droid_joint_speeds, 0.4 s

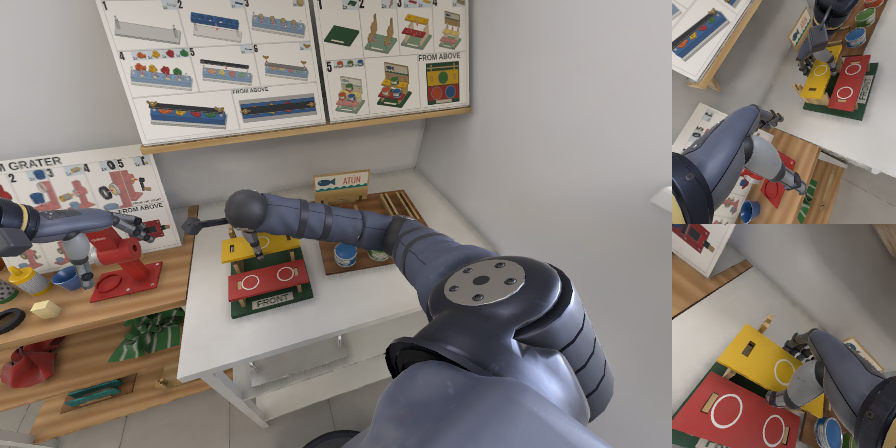R joints 45 38 -47 112 23 -104 71, 550 -225 108, 0 -1 -100, 88 -47 0, 66, tips 15 6 124, 21 87 125, 5 88 125, -13 88 122, -27 84 109. L joints 80 23 -68 78 88 -70 -18, 608 17 213, 0 0 -100, -37 93 0, 96, tips 15 12 123, 21 -106 124, 4 -106 125, -13 -107 122, -28 -104 102. Torso joints 736. Base. Head -45 44. Camera 108 -58 592, 51 -51 -70, -71 -71 0

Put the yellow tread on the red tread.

[-0.04, 0.01, 0.00, -0.02, 0.00, 0.04, 0.00, 0.47, 0.000, 0.000, 0.000, 0.000, 0.000, 0.000, 0.000, 0.000, 0.000, 0.000, 0.000, 0.000, 0.000, 0.000, 0.000, 0.00, 0.00, 0.00, 0.00, 0.00, 0.00, 0.00, 0.00, 0.000, 0.000, 0.000, 0.000, 0.000, 0.000, 0.000, 0.000, 0.000, 0.000, 0.000, 0.000, 0.000, 0.000, 0.000, 0.000, 0.000, 0.000, 0.000, 0.00, 0.00]
